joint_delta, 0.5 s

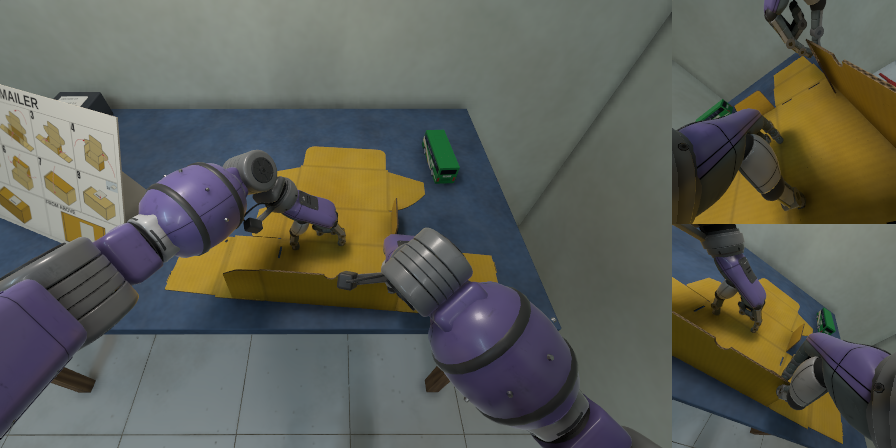R joints 30 21 -38 124 -3 -97 48, 398 -94 86, -6 -1 -100, 99 -13 -6, 0, tips 13 40 122, 17 54 124, 7 45 63, -10 43 56. L joints 68 19 -59 57 84 -60 -65, 529 34 16, 1 -1 -100, -10 100 -1, 55, tips 15 2 124, 16 -93 125, 6 -44 74, -10 -40 66. Torso joints 480. Base. Head 0 52. Camera 134 -1 584, 62 0 -79, 0 -100 0

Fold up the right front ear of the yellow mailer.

R500497496499500504500500t506513495i502488495m500500500r500500500 L496494498485499505491478t502483501i500506501m500500499r500501500 T499 B500500500
